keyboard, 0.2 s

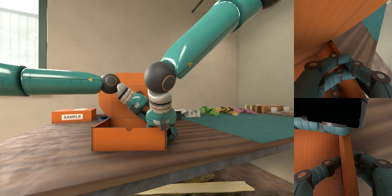R 53 143 360, 10 81 58, 99 -10 -4, 4, tips 0 -10 142, 12 12 145, -12 11 143. L 49 86 406, 77 59 25, 62 -57 -54, 0, tips 0 11 146, 12 5 141, -12 15 130. Base. Head 0 0. Camera 162, 0 0 100, 100 0 0

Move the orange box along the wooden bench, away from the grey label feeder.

R> d1 r5 q1 j3 x4 L> r14 s1 thumb 0 -1 -1
